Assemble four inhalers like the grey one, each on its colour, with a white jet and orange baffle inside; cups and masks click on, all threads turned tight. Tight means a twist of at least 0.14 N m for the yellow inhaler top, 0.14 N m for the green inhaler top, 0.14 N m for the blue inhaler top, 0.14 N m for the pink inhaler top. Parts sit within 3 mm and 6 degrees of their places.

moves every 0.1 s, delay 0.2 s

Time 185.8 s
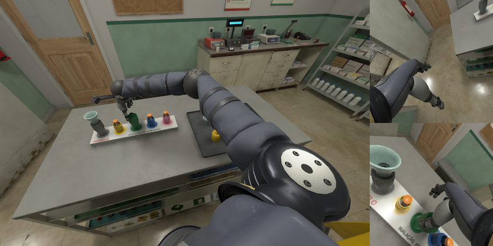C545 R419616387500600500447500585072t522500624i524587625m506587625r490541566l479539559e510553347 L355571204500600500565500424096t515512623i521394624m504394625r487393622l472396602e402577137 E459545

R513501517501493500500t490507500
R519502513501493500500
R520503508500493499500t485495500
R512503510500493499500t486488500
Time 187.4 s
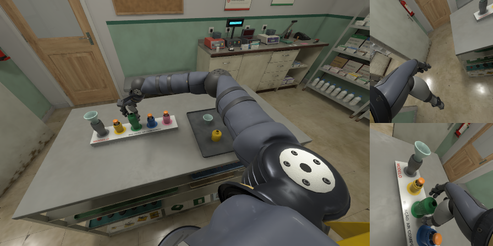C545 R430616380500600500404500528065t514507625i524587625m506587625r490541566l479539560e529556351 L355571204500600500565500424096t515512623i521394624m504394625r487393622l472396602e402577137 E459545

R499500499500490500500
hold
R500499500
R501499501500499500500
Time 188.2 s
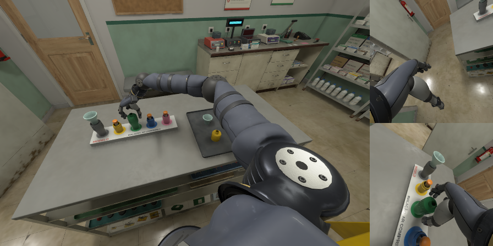C545 R430616380500600500400500494065t514507625i524587625m506587625r490541566l479539560e525561350 L355571204500600500565500424096t515512623i521394624m504394625r487393622l472396602e402577137 E459545

R501500500500498500500
hold
hold
hold
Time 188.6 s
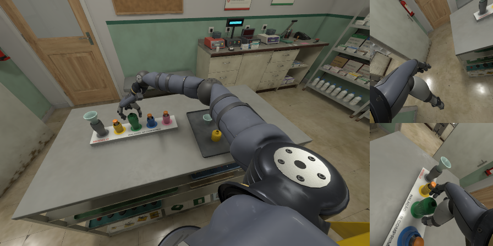C545 R430616380500600500401500485065t514507625i524587625m506587625r490541566l479539560e523562350 L355571204500600500565500424096t515512623i521394624m504394625r487393622l472396602e402577137 E459545

hold
hold
R499505500t501501500i500497501m500497500
R499509500t501503500i500494501m500495500
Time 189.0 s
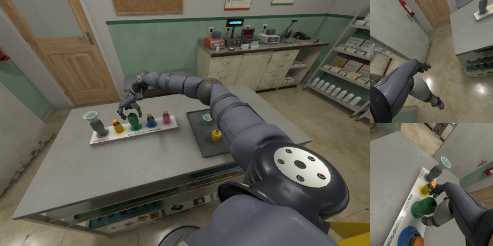C545 R430616380500600500401500485065t514507625i524587625m506587625r490541566l479539560e523562350 L355571204500600500565500424096t515512623i521394624m504394625r487393622l472396602e402577137 E459545

R499507500t500504500i500494500
Rm500495500
R500500500t500504500i500495500m500495500
Ri500495500m500495500
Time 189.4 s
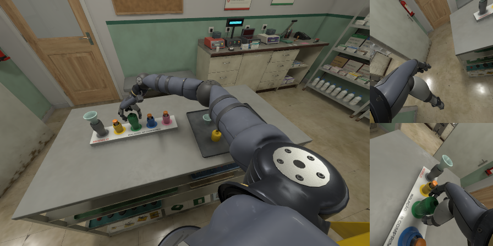C545 R430619380500600500401500485056t515510625i524581625m506582626r490541566l479539560e523563349 L355571204500600500565500424096t515512623i521394624m504394625r487393622l472396602e402577137 E459545

Rt500504500i500495500m500495500
Rt500504500i500494500m500495500
Rt500504500i500494500m500495500
R501500500500502500500t500505500i499500500m501500500
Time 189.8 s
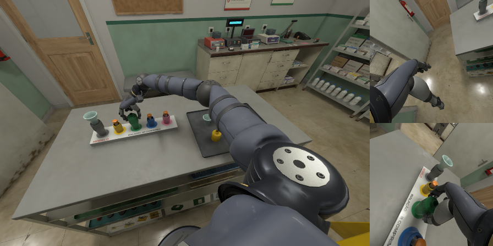C545 R430619380500600500401500485046t515515625i524575626m506576626r490541566l479539559e523563350 L355571204500600500565500424096t515512623i521394624m504394625r487393622l472396602e402577137 E459545

R501500501500515500500t500500499i499498500m500499500
R502500501500528500500t501507499i499496499m500496499l500500499
R501500500500534500500t501512498i499491498m500492497r500500497l500500497e514479504
R500500499500535500500t502517498i499488498m500490497l501500497
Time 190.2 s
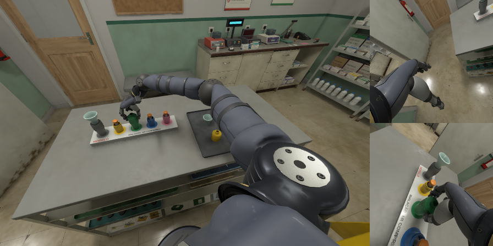C545 R430619380500600500400500506044t515516624i524575626m506576626r490541566l479539559e527561350 L355571204500600500565500424096t515512623i521394624m504394625r487393622l472396602e402577137 E459545

R501500499500536500500e502484501 Le500500500
R501500499500536500500t502516497m500490498r500500497l501501497e499500500 Le500501500
R501500499500540500500e494516498
R500500499500546500500i499488497r500500497 Le499501501
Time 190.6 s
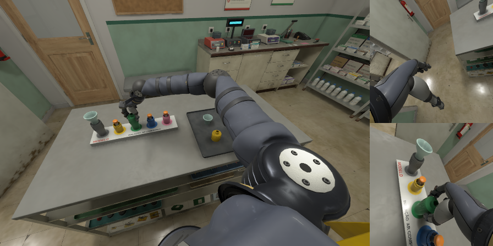C545 R430619380500600500416500555042t514518624i524574626m506575625r490540562l479539556e528555351 L355572204500600500565500424096t515512623i521394624m504394625r487393622l472396602e402577137 E459545

R500500500500551500500t503515497m499489497r499500497l500500498
R500500499500553499500
R500500499500549499500t502516497i498489498m499491497r500501497l500500498
R500499498500541499500
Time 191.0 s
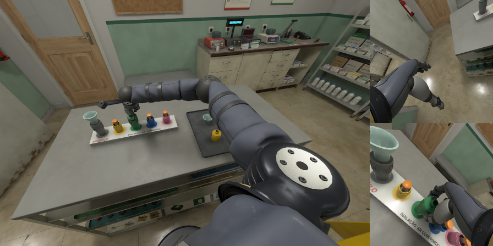C545 R430619380499600499473500596041t515517624i525573625m506573625r490540559l479540553e518560349 L355571204500600500565500424096t515512623i521394624m504394625r487393622l472396602e402577137 E459545

R501499498500536499500e465501486
R501500498500534499500t502517497r499501499l500501499
R500499498500524499500
R500499498500510499500
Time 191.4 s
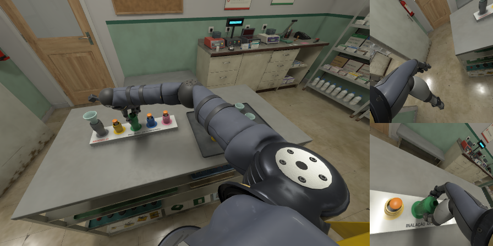C545 R430618380499600500533500594041t515517624i524574625m506573625r490542557l479540552e503560343 L355571204500600500565500424096t515512623i521394624m504394625r487393622l472396602e401577137 E459545

Rr500501499l500501499
R501499498500500500500
hold
hold
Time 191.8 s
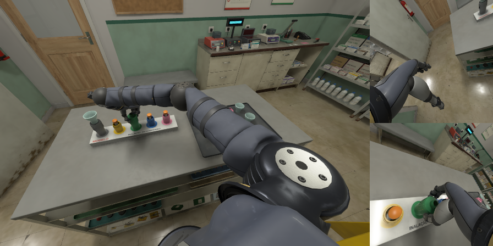C545 R430618380499600500537500593041t515517624i524574625m506574625r490543556l478542551e500561341 L355571204500600500565500424096t515512623i521394624m504394625r487393622l472396602e401577137 E459545

R500499499500508500500
R500499499500520500500
R500500499499528499500
R500500499499530499500
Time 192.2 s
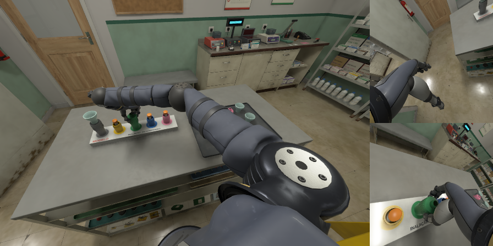C545 R430618380499600500549500587041t514517624i524573625m506574625r490543556l478542551e496562339 L355571204500600500565500424096t515512623i521394624m504394625r487393622l472396602e401577137 E459545

R500499498500522500500
hold
Rt507516497
hold
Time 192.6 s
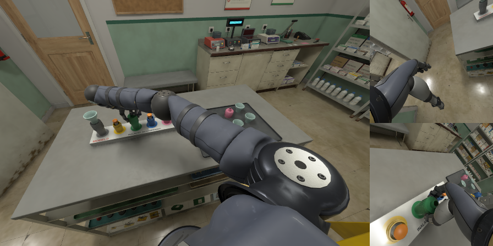C545 R430618380500600500573500568041t512518624i524573625m506574625r490543556l478542551e486562331 L355571204500600500565500424096t515512623i521394624m504394625r487393622l472396602e401577137 E459545

Rt506515498i498491498m500491498
R500500499t502507499i499496499m500496499
Rt499500500i500501500m500501500
R501499499t499498500i500502500m500502500
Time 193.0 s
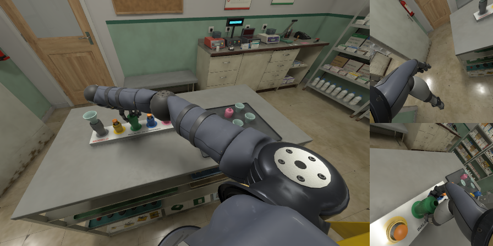C545 R430618380500600500573500568042t513517624i525574625m506574625r490543556l478542551e486562331 L355571204500600500565500424096t515512623i521394624m504394625r487393622l472396602e401577137 E459545

R501496499t500497500i500503500m500503500
R500495500500490500500t500496500i500503500m500504500e513494511
R500497500500475500500t501491500i500510500m500509500r500498502l500499501e530493524
R501499500500465500500t502493500i499510500m500509500r500498506l501498505
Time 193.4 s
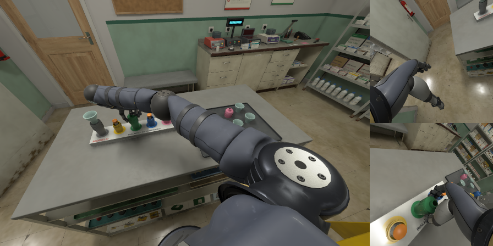C545 R430618380500600500569500572048t512514624i525577625m506578625r490543556l478542551e488562333 L355571204500600500565500424096t515512623i521394624m504394625r487393622l472396602e402577137 E459545

R502501500500459500500r500500505l500499504
R500499501500454500500t502498500i499503500r500499504l500500505
R500499500500451500500r500500502l500499504e546495521
R500499499499451500500r500500502l501499504
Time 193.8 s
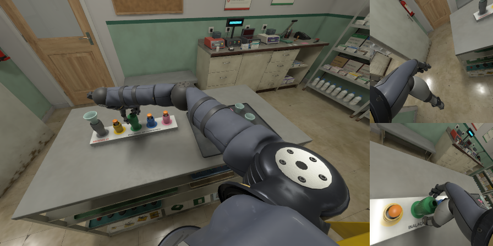C545 R430618380500600500517500599064t514508624i524587626m506586625r490541561l478540555e506560344 L355571204500600500565500424096t515512623i521394624m504394625r487393622l472396602e401577137 E459545

R501500499499451500500i500499500r500500502l501499503e543498513
R501501500499452501500r500500502
R500500501500454501500r500500502e529498507
R499500501500456501500r500500502
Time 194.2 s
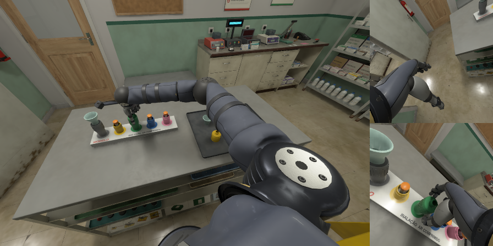C545 R430618379501600500440501580065t515507624i524586626m506587625r490541564l479539559e523560350 L355572204500600500565500424096t515512623i521394624m504394625r487393622l472396602e402577137 E459545

R499499501500459501500e514498502
R500499501499462501500
R500499501500464500500
R500500500500463500500
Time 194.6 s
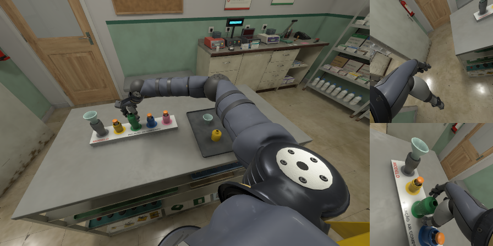C545 R430617380500600500408500539065t515507624i524586626m506587625r490541566l479539560e529559351 L355571204500600500565500424096t515512623i521394624m504394625r487393622l472396602e401577137 E459545

R500500500500462500500
R500500500500469501500
R499500499500483501500
hold
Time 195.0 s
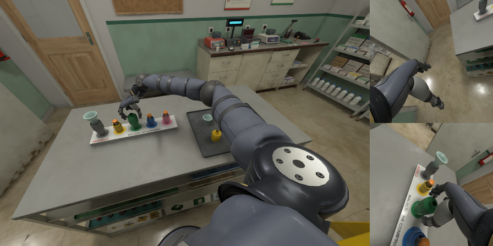C545 R430617380500600500401500489065t515507624i524586626m506587625r490541566l479539560e524565350 L355571204500600500565500424096t515512623i521394624m504394625r487393622l472396602e402577137 E459545

hold
hold
hold
hold
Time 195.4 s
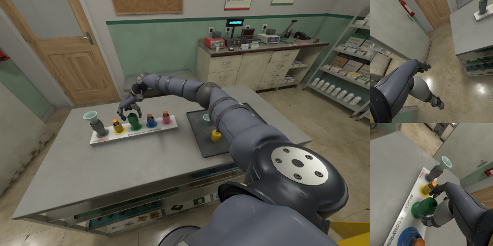C545 R430617379500600500401500485065t515507624i524586626m506587625r490541566l479539560e523565349 L355571204500600500565500424096t515512623i521394624m504394625r487393622l472396602e401577137 E459545

R501502501t500506500i500496500m500495500
R502504500
Rt500506500i500496500m500495500
R500501500t500505500i500495500m500495500
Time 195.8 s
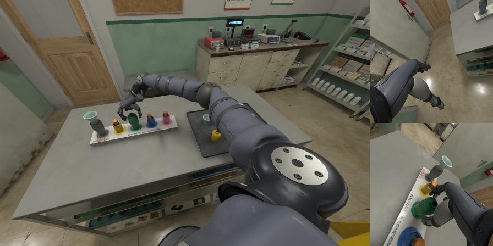C545 R430618380500600500401500485056t515512624i524583626m506582625r490541566l479539560e523566349 L355571204500600500565500424096t515512623i521394624m504394625r487393622l472396602e402577137 E459545

Rt500504500i500495500m500495500
Rt500504500i500495500m500495500
Rt500504501i500495500m500495500
Ri500495500m500495500
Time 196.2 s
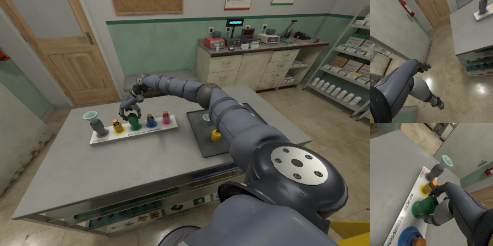C545 R430619380500600500401500485047t515516624i524578626m506578626r490541566l479539560e523566349 L355571204500600500565500424096t515512623i521394624m504394625r487393622l472396602e402577137 E459545

Rt500504500i500494500m500500499
R501500500500502499500t500503499i500498499m500498499
R501500500500514499500t501510498i499496499m500495498r500500498l500500498
R501500501500526500500t501516497i499493498m500491498r500500497l501500497
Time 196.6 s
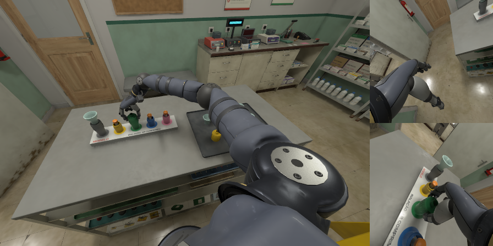C545 R430619380500600500401500486044t515517625i524575626m506577625r490541566l479539560e523566349 L355571204500600500565500424096t515512623i521394624m504394625r487393622l472396602e402577137 E459545

R501500501500532501500t502517497i499492499m500490498e518486504
R501500501500533501500t505517497i499491499m499489498r500500497l501501497
R501500502500534500500r500500497
R502500503500532500500t511516498m498487497l500500498 L500500501
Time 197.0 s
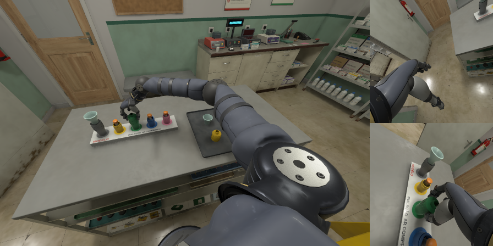C545 R430619379500600500404500527041t509519624i525573625m508577626r490540562l479539556e529561351 L355572204500600500565500424096t515512623i521394624m504394625r487393622l472396602e402577137 E459545

R502500504501522500500t514516498r500500497l500500498
hold
Rt516517497i497491498m499490497r500501497l500501498
R501500500
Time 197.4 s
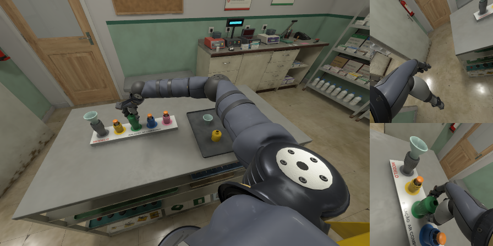C545 R430619380499600500416499554040t508520624i526574626m507576626r490540559l479540554e529559351 L355572204500600500565500424096t515512623i521394624m504394625r487393622l472396602e402577137 E459545

Rt513513499i497493499m499492498
R501499499t504504500i499498500m500497500r500500501
Rt500499500i500501500m500501500r500499501l500499501
Rt500498500i500502500m500502500
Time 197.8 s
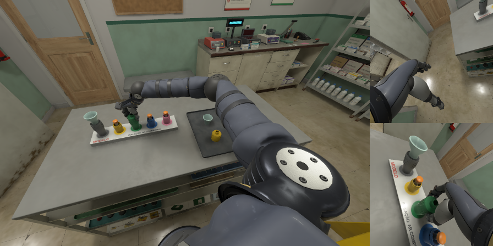C545 R430619380500600500416499554041t508519624i525575626m507576626r490541557l479541553e529559351 L355572204500600500565500424096t515512623i521394624m504394625r487393622l472396602e402577137 E459545

R501496500t500496500i500503500m500503500
R503485501t500495500i500504500m500503500
R509474502499501500500t503489500i499512499m500511499r500500503l500500502e509485502
R524471505499503500500t505486500i499518499m499514499r500500504
